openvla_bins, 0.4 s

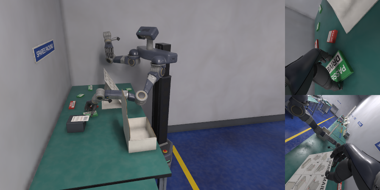R -284 -349 1730, 4 98 18, 26 17 -95, 44, tips 15 18 124, 21 76 125, 4 77 125, -13 77 121, -28 79 109. L -421 146 1528, -38 90 19, 40 35 -85, 82, tips 15 2 125, 21 -95 127, 4 -96 125, -13 -96 121, -27 -90 109. Base. Camera 1552, 1 -93 -38

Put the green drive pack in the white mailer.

128 128 128 128 128 128 117 128 128 128 128 128 128 128 128 128 128 128 128 128 128 128 128 128 128 128 128 128 204 128 124 128 128 126 128 128 131 128 128 134 128 128 131 128 128 128 128
